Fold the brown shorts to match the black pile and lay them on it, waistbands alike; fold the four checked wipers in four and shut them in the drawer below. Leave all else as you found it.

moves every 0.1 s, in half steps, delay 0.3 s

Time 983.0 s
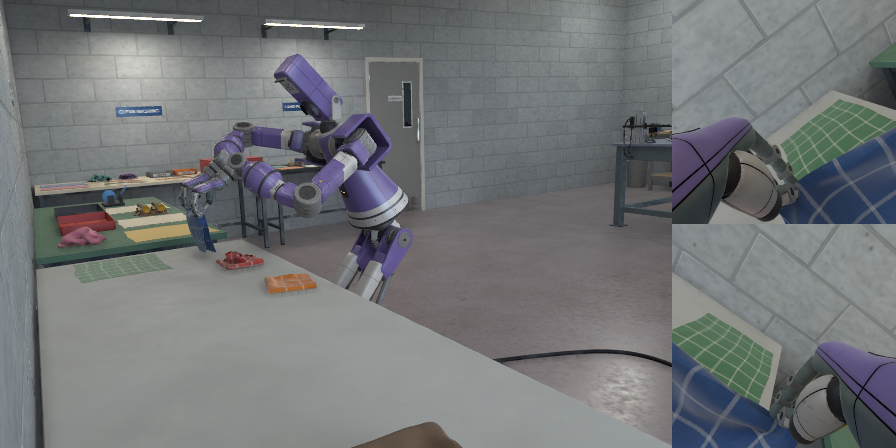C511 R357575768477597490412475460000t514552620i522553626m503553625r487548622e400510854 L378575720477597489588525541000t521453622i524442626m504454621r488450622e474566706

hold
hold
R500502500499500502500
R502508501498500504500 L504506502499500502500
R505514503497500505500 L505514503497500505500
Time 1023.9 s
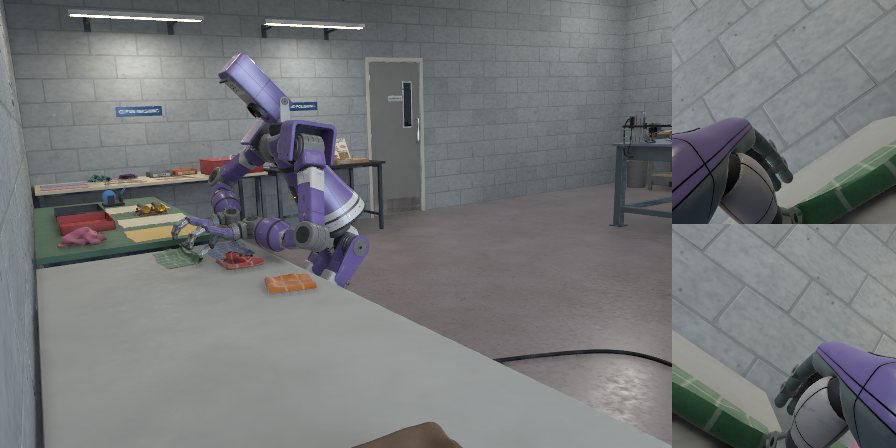C511 R348606762435567464441426468026t515526625i521567626m504568625r487568621e373559852 L373606717435567464559574532026t515474624i521433625m504433625r487432621e477594693

R522496514501496498500 L525494509501498498500e512498500
R506488506502490496500t500498500i500502500m500502500r500502500 L513486498502500496500t500501500i500499500m500499500r500499500
R496474500506484494500 L504476484503500495500
R491464495508480490500t500496500i500503500m500503500r500503500 L498466470503500495500t500502500i500498500m500498500r500498500
R489458492508478489500 L497458460503500495500i500499500
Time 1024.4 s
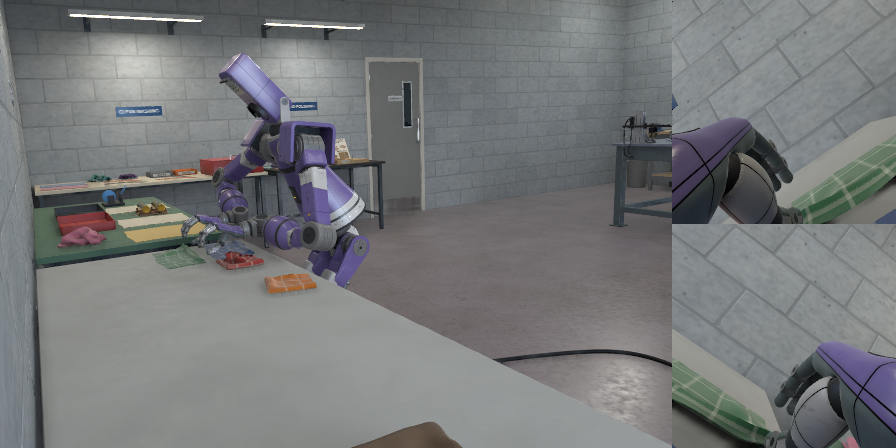C511 R355605766437568463441427466027t515526625i521568626m504568625r487568622e376557857 L381604721435568465559574533026t515474624i521433625m504433625r487432621e482594693

R487460491508478490500t500497500i500504500m500503500r500503500 L499460456503500495500t500502500i500498500m500498500r500498500
R487466491508478490500 L499466456i500499500m500499500
R488474489508478490500t500497500i500503500m500504500r500504500 L498470458500502496500t500502500i500498500m500499500r500498500e499476461
R489480487509476491500r500503500 L499474461i500499500m500499500r500499500e499472456
R491482484512474491500t500496500i500503500m500504500r500504500 L499478461502504496500t500502500i500498500m500498500r500499500e504470459
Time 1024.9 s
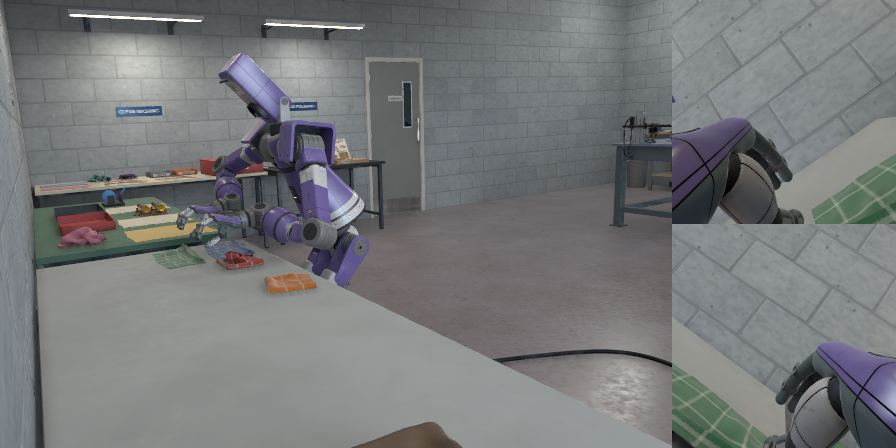C511 R353595764450576458443435450036t515522625i521572626m504572625r487572622e377543865 L381595711439572467563570534031t515476624i521430625m504430625r487429621e483589685

R490484481514474492500r500502500 L498478458i500499500e509468462
R491486479513476493500t500496500i500504500m500503500r500503500 L498478458501504498500t500502500i500498500m500498500r500498500
R492486477511476492500 L498480458502504496500i500499500
R493488476512474491500t500496500i500503500m500503500r500503500 L499484456502504496500i500498500m500498500r500498500
R492488473514474492500 L497486455501504498500i500499500m500499500
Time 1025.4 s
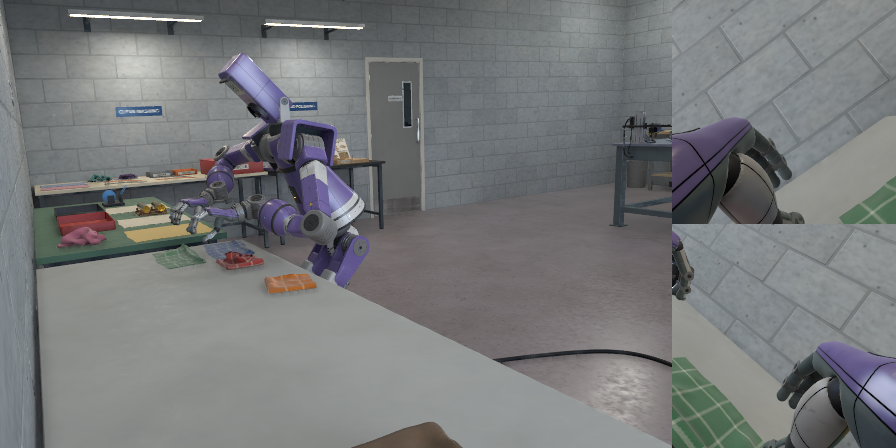C511 R351590760467584457452446431045t515517625i521576626m504577625r487577622e377535868 L381588700440574469566567533035t515478624i521428625m504428625r487428621e484581674

R493490471513476493500t500497500i500503500m500503500r500503500 L497488455501504498500t500502500i500499500m500499500r500499500
R493494471511478492500 L498490458502504496500
R496496475508482493500t500498500i500503500m500502500r500503500e469468469 L499492465i500499500m500499500r500499500
R497498480507486495500e474472472 L498494474501502498500
R498498487506490497500e483478481 L499496481
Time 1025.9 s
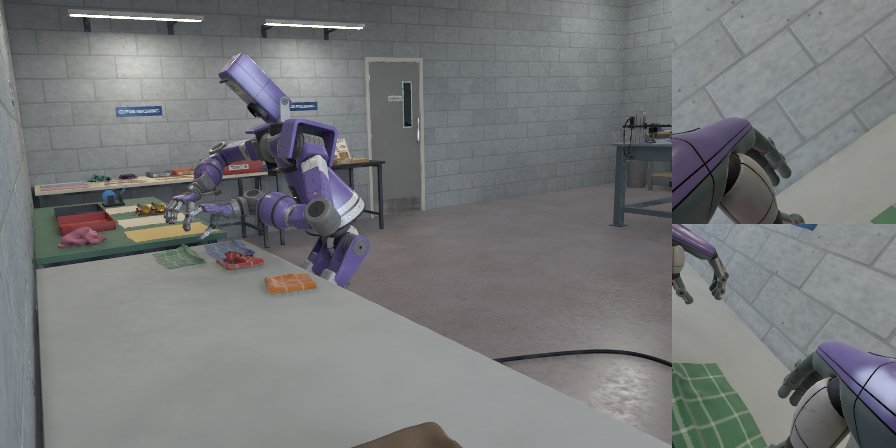C511 R350588753483591461467458416054t515513625i521581626m504581625r487581622e371530862 L380585688441576473569565531039t514480624i521426625m504426625r487425621e488570665

hold
hold
hold
hold
R501502494502494501500m500501500
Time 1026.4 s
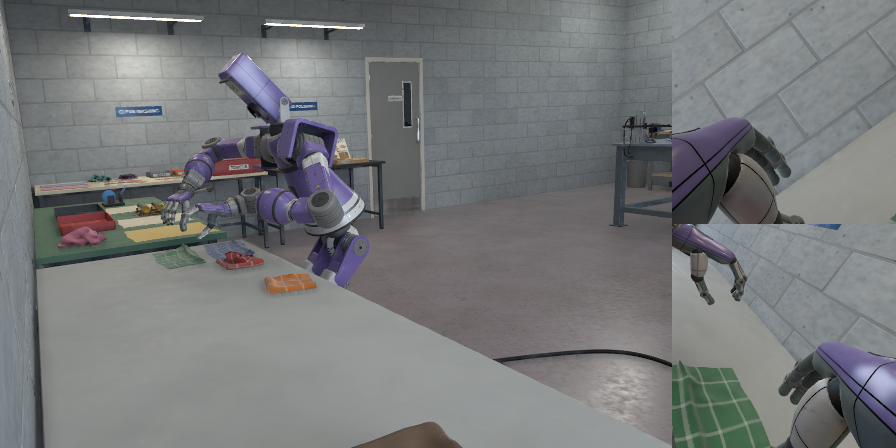C511 R349587749489593464474463411057t514511625i521583626m504582625r487584622e367526858 L380584683442577474570564531041t514481624i521425625m504425625r487425621e489567662

R501502489504488500500t501499500
R504504484507482499500
R504506480509478500500t500498500i500501500m500501500r500501500
R505508478513474500500
R503510479513476500500i500501500m500501500r500502500
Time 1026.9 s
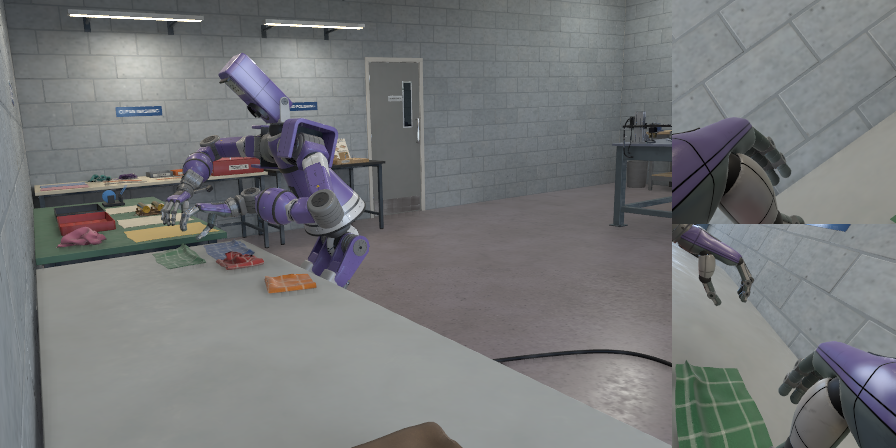C511 R350588747492594466481465408058t515511625i521583626m504583625r487584622e364522854 L380584683442577474570564531041t514481624i521425625m504425625r487425621e489567662

R498510483510480503500
R500510487508484502500
R504508489505486498500e490476456
R503510490507486499500t500499500i500501500m500501500e492494473
R506518489512480500500e490494460
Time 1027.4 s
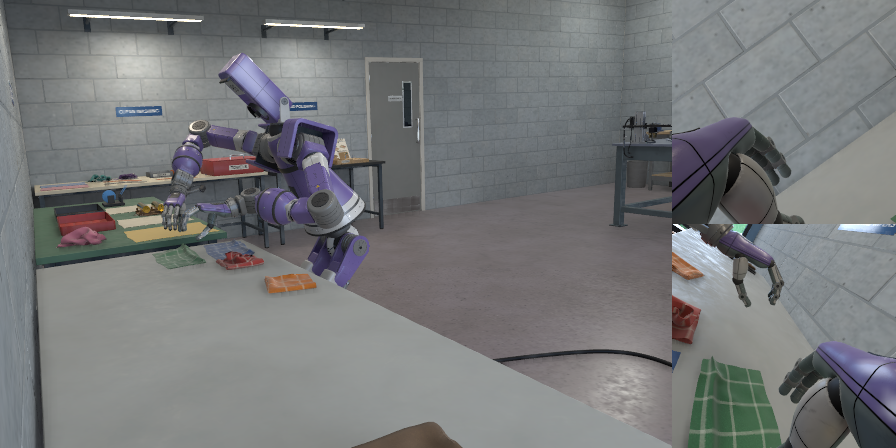C511 R350591743497597474501474403060t515509625i521584626m504584625r487586622e357505836 L380584683442577474570564531041t514481624i521425625m504425625r487425621e489567662

R504526484515472501500t500499500i500502500m500502500r500501500e486494442
R503528481515472501500
R504526480513474500500t500499500
R505528482513472500500
R503528481512472502500
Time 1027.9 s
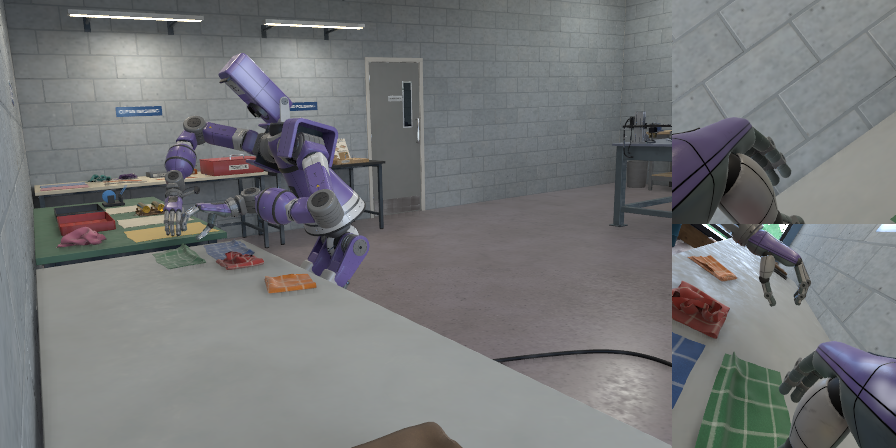C511 R351595739501599483520484403063t515508625i521586626m504586625r487586622e355503825 L380584683442577474570564531041t514481624i521425625m504425625r487425621e489567662

R503532481512472502500e493518446
R503536481511474504500e492532457
R505540487509478505500e492532464
R502538492505486503500e496534475
R500530496504492502500e496530491
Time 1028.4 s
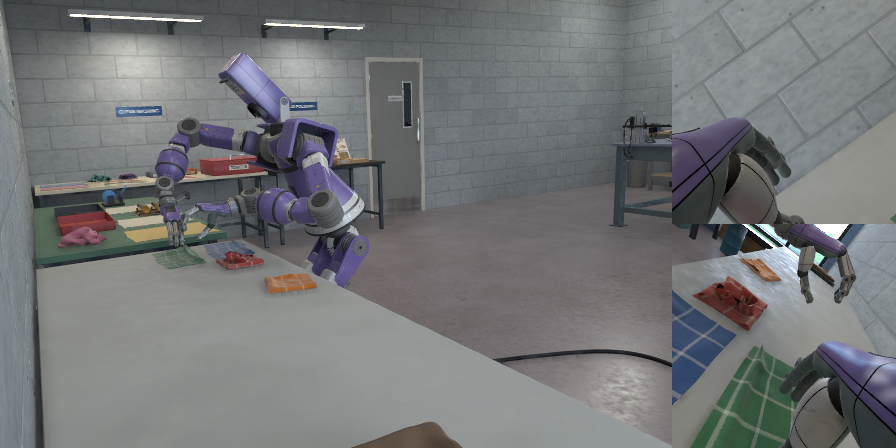C511 R353604735502600496545496411063t515508625i521586626m504586625r487586622e352507809 L380584683442577474570564531041t514481624i521425625m504425625r487425621e489567662

R500524500e496526498
R500514500
hold
hold
R500500500
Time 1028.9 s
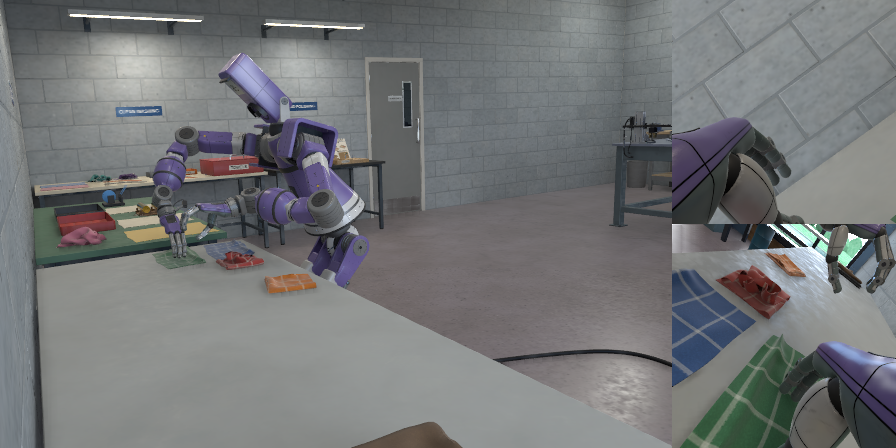C511 R353612734500600499551499414063t515508625i521586626m504586625r487586622e351514806 L380583683442577474570564531041t514481624i521425625m504425625r487425621e489567662

hold
R500502500
R500506500
R500508500
R500508500
R500506500
R502508501
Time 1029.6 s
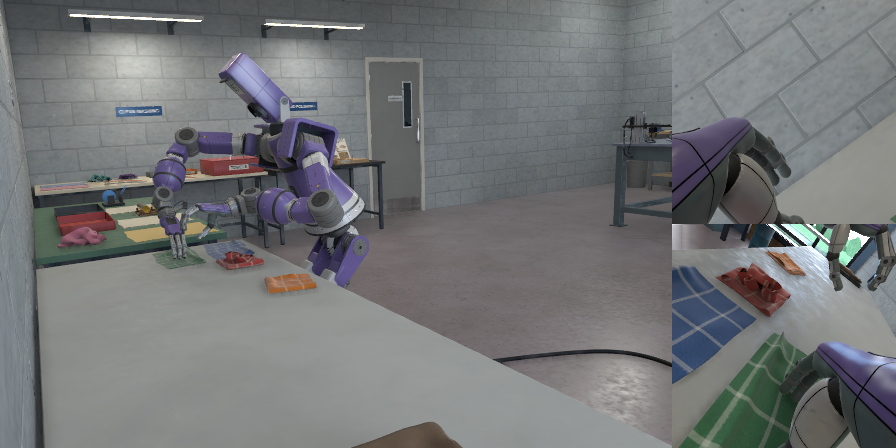C511 R353613734500600499551499414063t515508625i521586626m504586625r487586622e351515806 L380584683442577474570564531041t514481624i521425625m504425625r487425621e489567662

hold
hold
Rm501501500
Rt500500499
Ri499501499
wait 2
Rm500501501
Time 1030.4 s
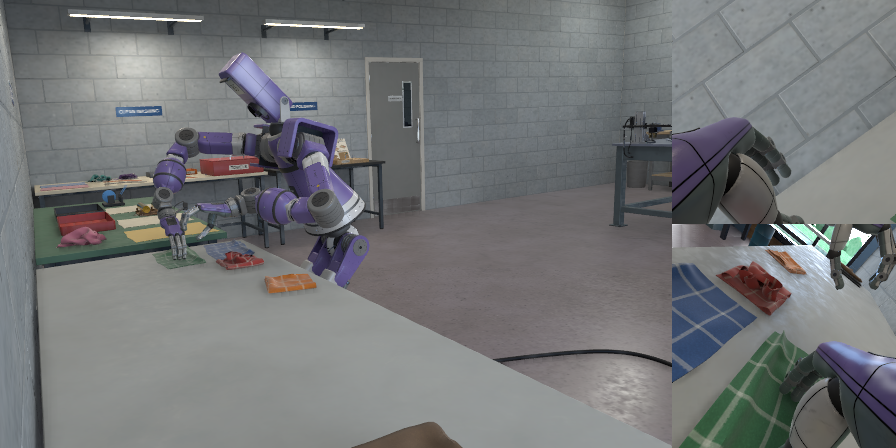C511 R353613734500600499551499414064t515507624i521586626m504586625r487586622e351515805 L380584683442577474570564531041t514481624i521425625m504425625r487425621e489567662

R501508503t500503501i500497501m500499501r500498500
R501508503499500497500t500506501r500494500
Rt500511500i500494500m500498500
Rt501517499i500492499m500496499
Rt501521498i500490499m500494499r500498500
Rt502525496i500487499m500491499r500496500
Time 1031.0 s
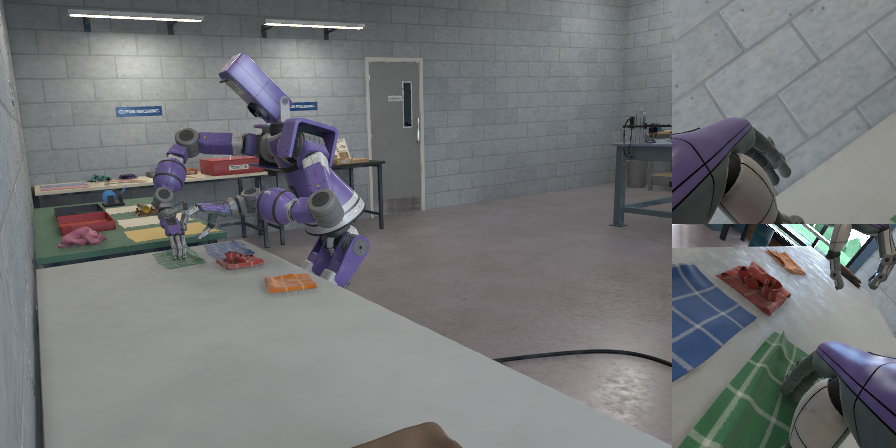C511 R353613734500600498551498414062t515508624i520584626m504586626r487582622e351516806 L380583683442577474570564531041t514481624i521425625m504425625r487425621e489567662

Rt501517497m500492499r500494500
Rt500507499m500493500r500492500
Rt500499501r500493500
R499508502t500496501i500498500r500496500
Rt499493502i500501501m500498501r500499500
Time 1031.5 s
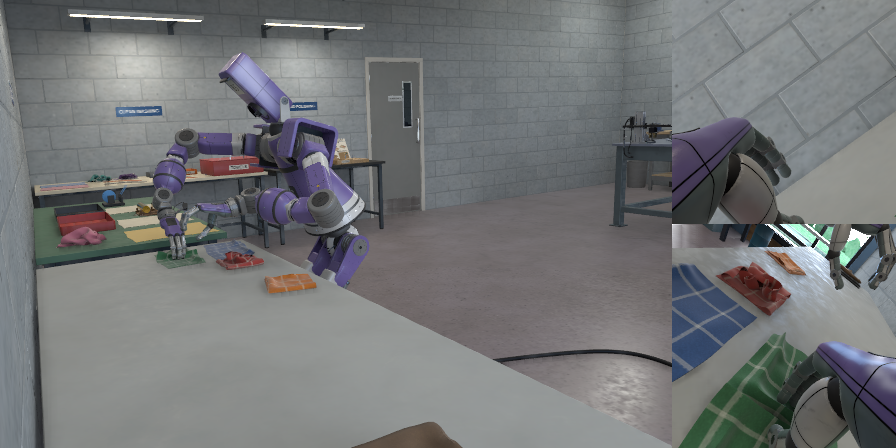C511 R353613734501600498551498414024t516534621i520570624m504576624r487576622e351516806 L380584683442577474570564531041t514481624i521425625m504425625r487425621e489567662

Rt499489502i501503501r500502500
R500510504t499493502i501502501m500500501r500499500
Rt499494502m500499501
R500510504500500500500t500504500i500497500m500498500r500496500
Rt501516496i500490498m500494499
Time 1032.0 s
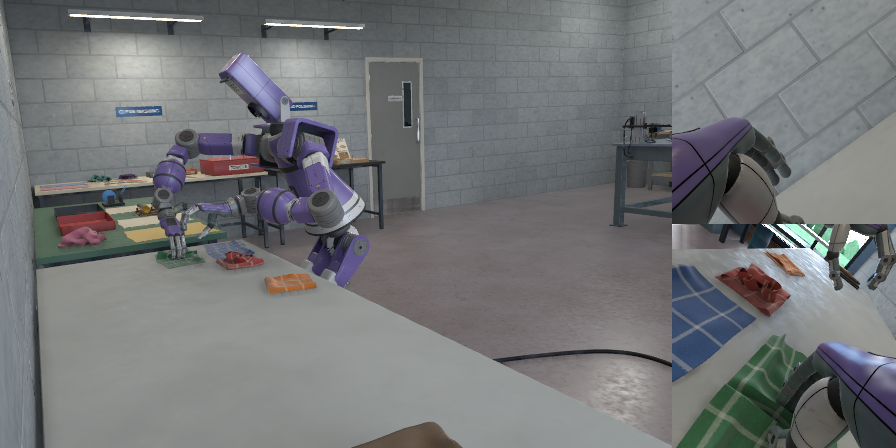C511 R353613733501600498551498414028t515529623i521570625m504573625r487572622e351516806 L380583683442577474570564531041t514481624i521425625m504425625r487425621e489567662

Rt503527490i499483495m500490497r500497500
R501508503t503527489i499483494m500490497r500497500
R499506502i499487496m500493498r500496500
Rt502515493i500487496m500494499r500496500
R500508500498500499500t502516493i500486496r500496500
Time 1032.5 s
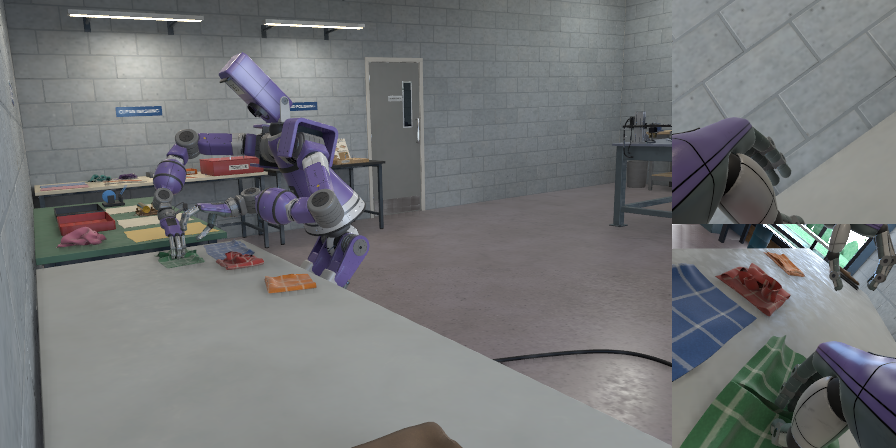C511 R353614734501600497551497414003t517545619i521560623m504565623r487567622e351517807 L380584683442577474570564531041t514481624i521425625m504425625r487425621e489567662

Rt502517492i500485495m500495499r500497500
Rt502518491i499484495m500494499r500496500
R501510503499500497500t502519491
R501508503i499483494m500494498
Rt502521490i500482493m500493498r500497500
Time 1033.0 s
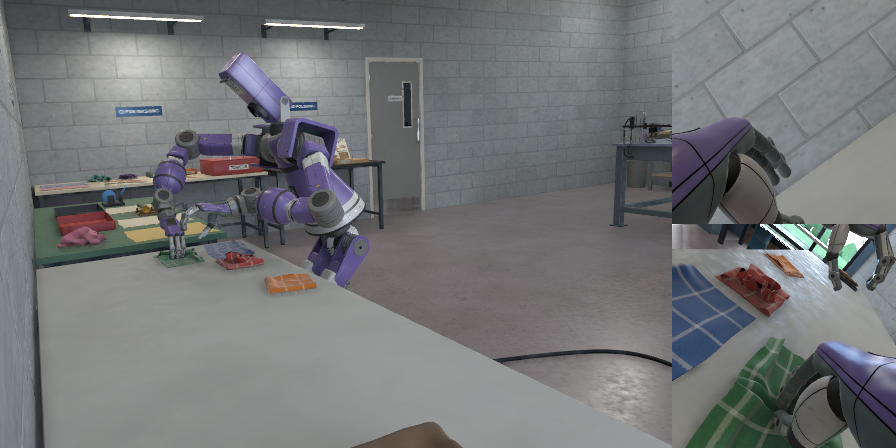C511 R353613734501600496551496414000t517546619i521560624m504561623r487562622e351517807 L380583683442577474570564531041t514481624i521425625m504425625r487425621e489567662

hold
Rt502521489i499481493
Rm501492497r501497499
Rt502522488i498480492
hold
Rm500492497
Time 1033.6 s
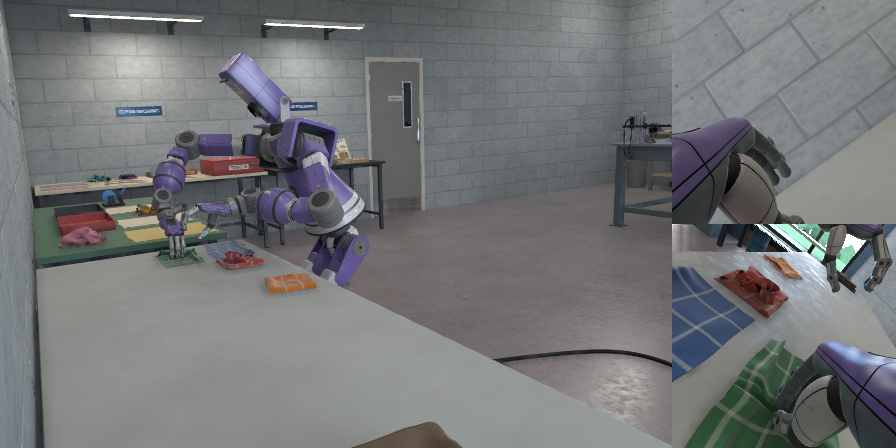C511 R353613734502600496551495414000t517546620i521560625m504560624r487558622e351518808 L380583683442577474570564531041t514481624i521425625m504425625r487425621e489567662

hold
R498500499t503523488
R500496500i501479492
R501494503502500501500r500498500
R501482503t503523488m501492497e501486510
R500468500502500501500i499479491e502482517
R501458498504500502500e503474515
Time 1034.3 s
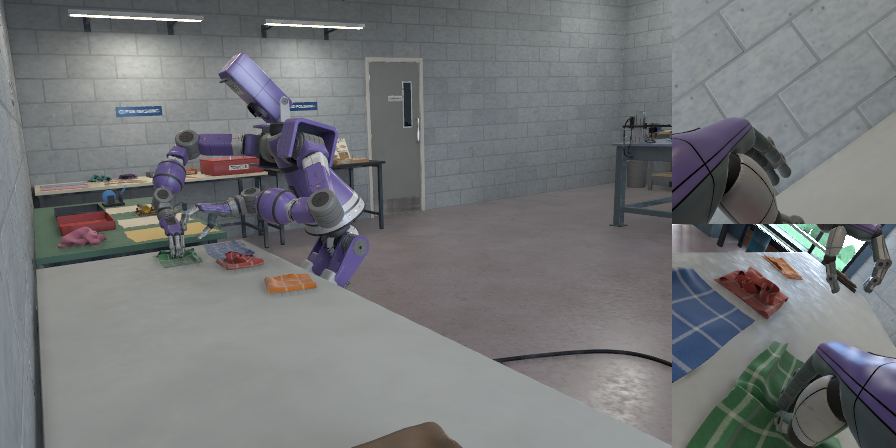C511 R353613734502600496551496414000t516546621i520560625m504558624r488556621e351517808 L380584683442577474570564531041t514481624i521425625m504425625r487425621e489567662

R503454499504500502500t503524487i499478491m500492496r500499500e504470514
R500452500e504472514
R500452500502500501500e503478515
R500454500i491487494m500491496r500499500e504482518
R500454500e504484518
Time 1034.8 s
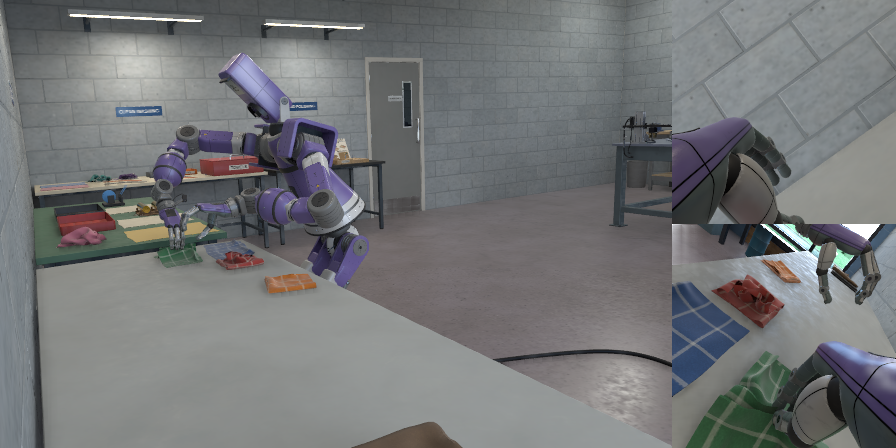C511 R353602734500600498551498414000t516549620i528554624m504558625r488554622e352510812 L380583683442577474570564531041t514481624i521425625m504425625r487425621e489566662

R500454500503500499500t504522488i492486493r500499500e504486518
R500452500i495483492e505484516
R500452500502504501500e506480515
R500454500500508500500e507480517
R500454504500514500500r500499500e508476518
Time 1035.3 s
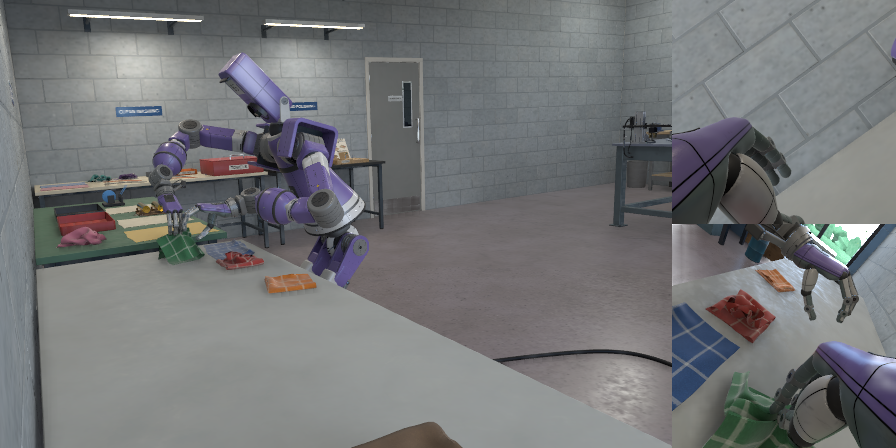C511 R353589734500600500551500414000t513550620i521554624m503558624r488553622e353505816 L380583683442577474570564531041t514481624i521425625m504425625r487425621e489567662

R502454505500518500500m501490496e510476524
R502454505500518500500e511478526
R501458507500516500500t506522488e510484528
R501466507500514500500e508488523
R500476504500510500500e507490517
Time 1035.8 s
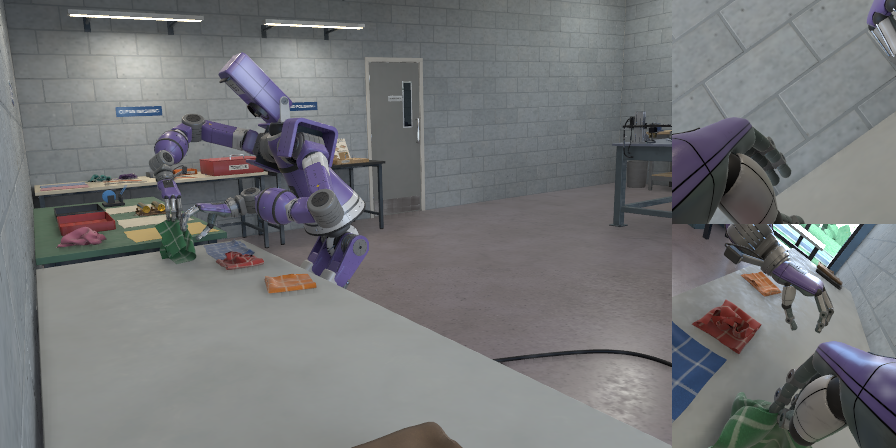C511 R353577735500600500541500409000t513550620i524554625m503558625r488552622e355499822 L380584683442577474570564531041t514481624i521425625m504425625r487425621e489567662

R501486503e502498508
R500494500500502500500t506522487
R500500500
hold
hold
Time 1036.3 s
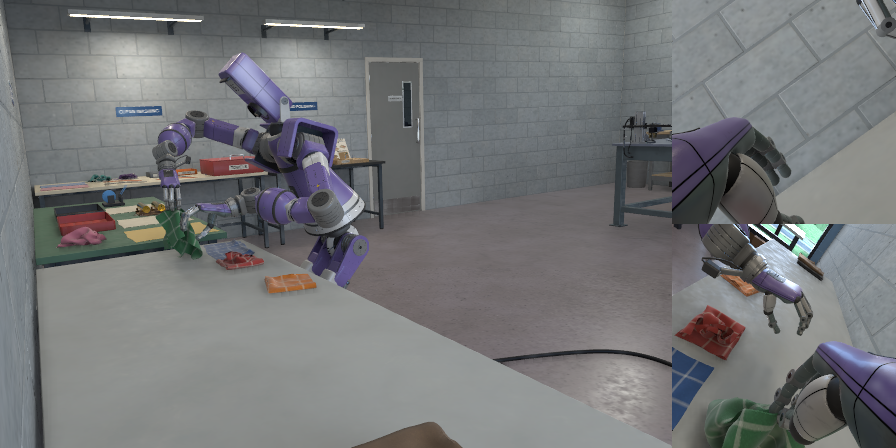C511 R353570736499600500532500405000t513550621i524554625m503558625r488551622e357497826 L380583683442577474570564531041t514481624i521425625m504425625r487425621e489567662

hold
hold
hold
hold
hold
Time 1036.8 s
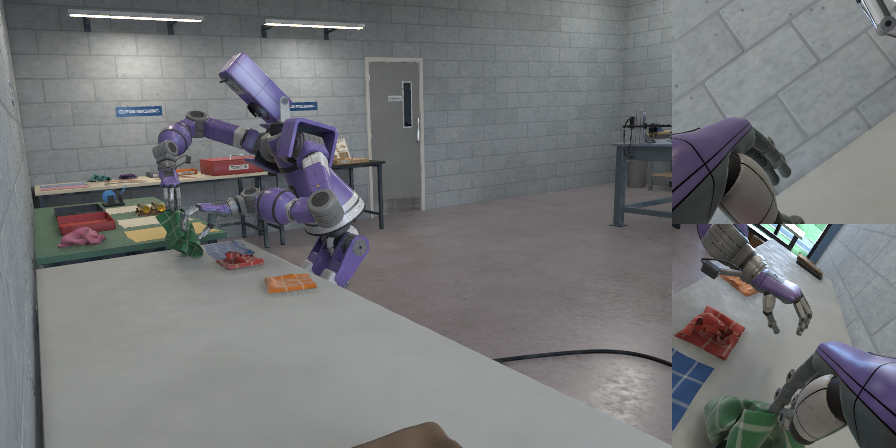C511 R353570736499600500532500405000t513550620i524554625m503558625r488551622e357497826 L380584683442577474570564531041t514481624i521425625m504425625r487425621e489567662

hold
hold
R501492498
R504484497
R505474496
R506468494
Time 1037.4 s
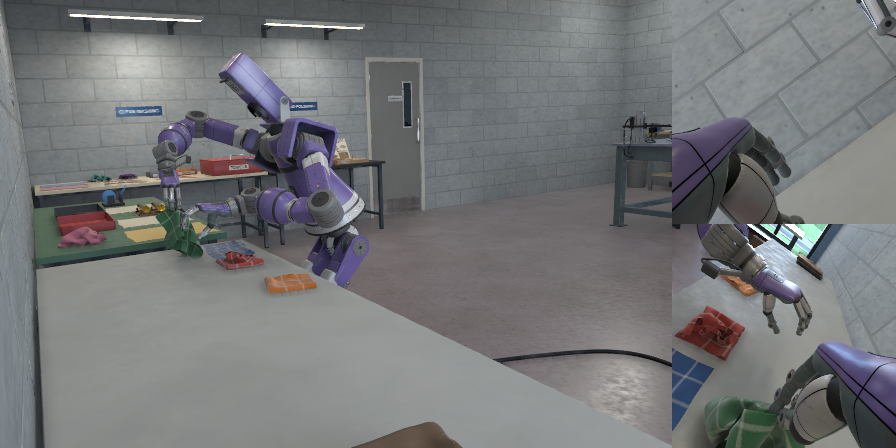C511 R353570736499600500532500405000t513550620i524554625m503558625r488551622e357497826 L380584683442577474570564531041t514481624i521425625m504425625r487425621e489567663

R506464494
R507460492501500498500
R507462492
R507466495
R505472496
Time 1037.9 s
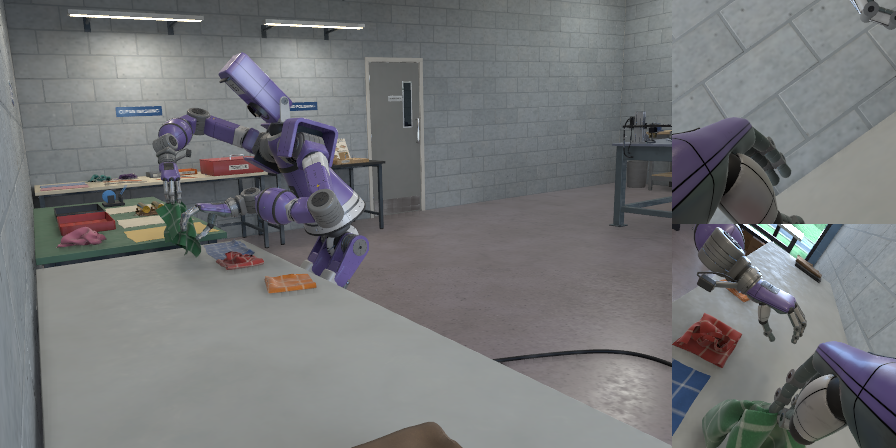C511 R355561735500600500532500405000t513550620i524554625m503558625r488551622e358493826 L380584683442577474570564531041t514481624i521425625m504425625r487425621e489567663

R504480497
R502490496
hold
R500500500
R499500502498500499500
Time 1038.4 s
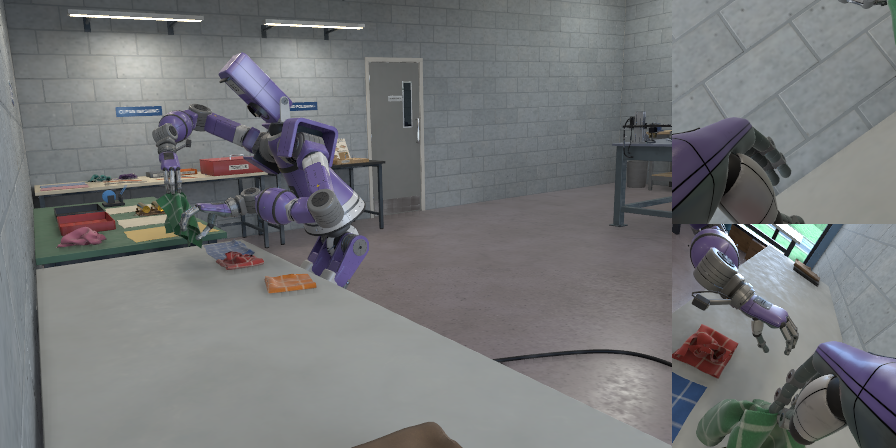C511 R356554733500600501532501405000t513550620i524554625m503558625r488551622e360490826 L380584683442577474570564531041t514481624i521425625m504425625r487425621e489567663

hold
R500500500
hold
hold
hold
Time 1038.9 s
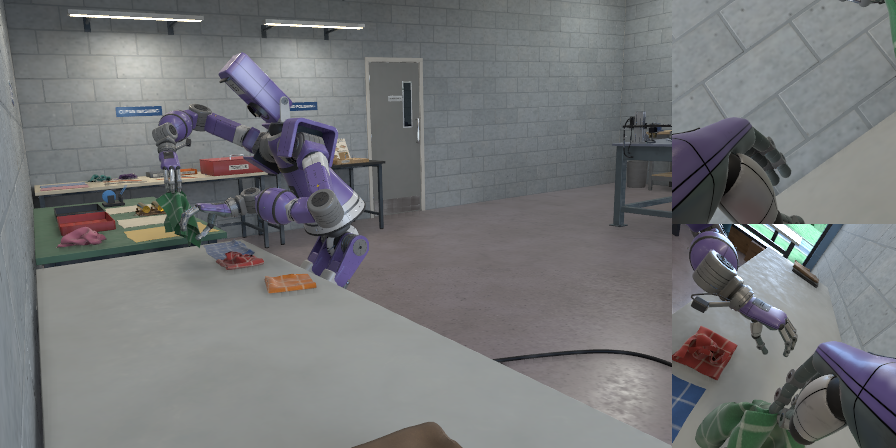C511 R356554733501600500532500405000t513550620i524554625m503558625r488551622e359491826 L380584683442577474570564531041t514481624i521425625m504425625r487425621e489567663

hold
hold
hold
hold
hold
